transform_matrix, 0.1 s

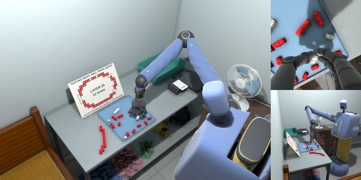R 645 -145 834, 0 0 -100, -76 -65 0, 8, tips 0 -17 176, 15 9 178, -15 18 179. Base. Camera -61 921 2320, 41 -59 -69, -80 -60 3
matrix: 0.646 -0.764 -0.002 0.645 -0.764 -0.646 -0.002 -0.145 0.000 0.003 -1.000 0.834; gripper: 0.008; thumb: 0.000 -0.017 0.176; index: 0.015 0.009 0.178; middle: -0.015 0.018 0.179
base: 0.000 0.000 0.000

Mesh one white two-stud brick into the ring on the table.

matrix: 0.713 -0.701 -0.011 0.682 -0.701 -0.713 -0.007 -0.103 -0.003 0.013 -1.000 0.834; gripper: 0.000; thumb: 0.000 -0.015 0.176; index: 0.015 0.010 0.177; middle: -0.015 0.014 0.177
